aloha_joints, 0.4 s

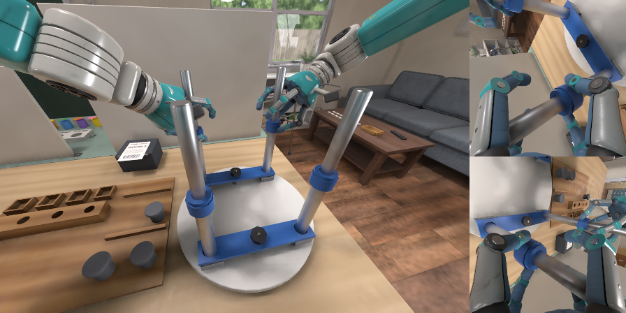R joints 87 48 -114 70 -5 51 119, 528 -155 1013, -8 75 -65, 64 54 54, 65, tips 0 -39 123, 39 0 123, 0 39 123, -39 0 123. L joints 83 41 -99 106 24 -38 129, 519 27 1012, 58 -49 -65, -81 -27 -53, 64, tips 0 39 123, 39 0 123, 0 -39 123, -39 0 123. Torso joints 559. Base. Head -8 36. Camera 163 -12 1169, 80 -11 -59, -14 -99 0
[1.452, 0.709, -1.732, 1.853, 0.420, -0.667, 2.258, 0.51, 0.000, 0.039, 0.123, 0.039, 0.000, 0.123, 0.000, -0.039, 0.123, -0.039, 0.000, 0.123, 1.515, 0.838, -1.984, 1.226, -0.091, 0.891, 2.072, 0.51, 0.000, -0.039, 0.123, 0.039, 0.000, 0.123, 0.000, 0.039, 0.123, -0.039, 0.000, 0.123, 0.559, 0.000, 0.000, 0.000, -0.138, 0.629]

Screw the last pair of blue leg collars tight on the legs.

[1.417, 0.554, -1.648, 1.846, 0.441, -1.172, 2.541, 0.51, 0.000, 0.039, 0.123, 0.039, 0.000, 0.123, 0.000, -0.039, 0.123, -0.039, 0.000, 0.123, 1.466, 0.616, -1.955, 0.790, -0.177, 1.381, 1.870, 0.51, 0.000, -0.039, 0.123, 0.039, 0.000, 0.123, 0.000, 0.039, 0.123, -0.039, 0.000, 0.123, 0.560, 0.000, 0.000, 0.000, -0.138, 0.629]
